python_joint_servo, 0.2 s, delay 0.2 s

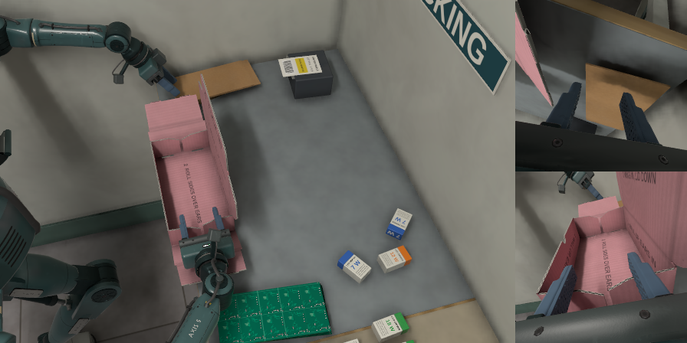R joints 69 39 -92 90 -13 35 -102, 477 15 825, 2 98 -17, 100 -2 1, 65. L joints 90 86 -98 98 89 -49 14, 500 467 820, 54 -12 -83, 1 99 -14, 50. Torso joints 261. Base. Camera 438 -626 1821, 16 58 -80, 96 -28 -1
right.servo_j([1.199, 0.681, -1.600, 1.565, -0.230, 0.618, -1.782])
right.gripper.move(0.065)
left.servo_j([1.569, 1.493, -1.704, 1.706, 1.562, -0.850, 0.239])
left.gripper.move(0.050)
torso.move(0.261)
base.move(0.000, 0.000, 0.000)

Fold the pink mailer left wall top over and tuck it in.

right.servo_j([1.195, 0.678, -1.603, 1.554, -0.232, 0.620, -1.783])
left.servo_j([1.546, 1.445, -1.665, 1.721, 1.727, -0.819, 0.287])
